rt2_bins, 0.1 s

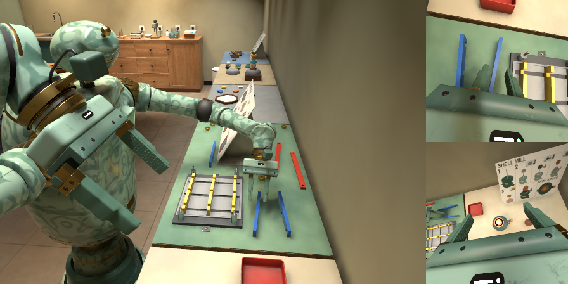R 395 -448 441, 68 -2 -73, -1 -100 2, 110. L 566 36 68, -7 -60 -80, -99 11 1, 36. Base. Camera 513 -732 652, -10 89 -45, 99 11 -2

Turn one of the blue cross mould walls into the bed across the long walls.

0 128 128 128 128 128 128 0 128 128 128 128 128 128 171 128 128 128
